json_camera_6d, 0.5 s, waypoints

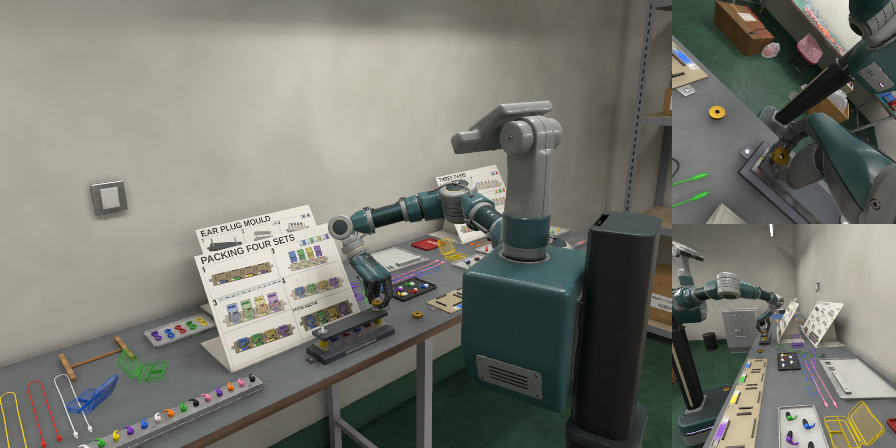R 113 211 1343, 4 96 28, 75 16 -64, 21, tips 15 28 124, 23 64 125, 6 64 125, -10 43 56, -22 42 51. Base. Camera 668, -5 -96 -27
{"arm": {"position": [0.113, 0.211, 1.343], "rotation": [0.661, -0.237, 0.712, 0.749, 0.161, -0.643], "gripper": 0.021, "thumb": [0.015, 0.028, 0.124], "index": [0.023, 0.064, 0.125], "middle": [0.006, 0.064, 0.125], "ring": [-0.010, 0.043, 0.056], "little": [-0.022, 0.042, 0.051]}, "base": [0.000, 0.000, 0.000]}

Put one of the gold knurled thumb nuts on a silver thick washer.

{"arm": {"position": [0.113, 0.218, 1.344], "rotation": [0.727, -0.223, 0.650, 0.686, 0.180, -0.705], "gripper": 0.006, "thumb": [0.015, 0.044, 0.119], "index": [0.022, 0.057, 0.123], "middle": [0.006, 0.054, 0.122], "ring": [-0.010, 0.043, 0.055], "little": [-0.021, 0.041, 0.051]}, "base": [0.000, 0.000, 0.000]}
